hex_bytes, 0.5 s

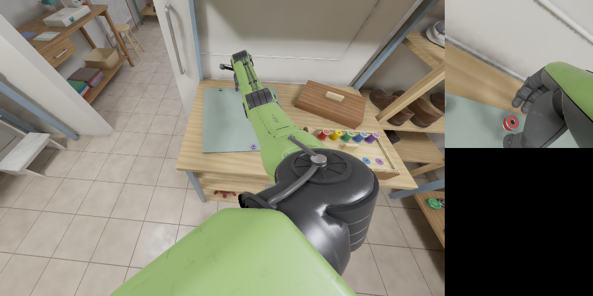R 89 533 748, 0 100 0, 25 0 97, 39, tips 15 20 124, 24 74 126, 6 74 126, -10 40 66. Base. Camera 1427, 0 85 53, 100 0 0

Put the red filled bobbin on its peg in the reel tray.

8087FB87B80A81D7EA97D800800800800800800800800800800800800800800800
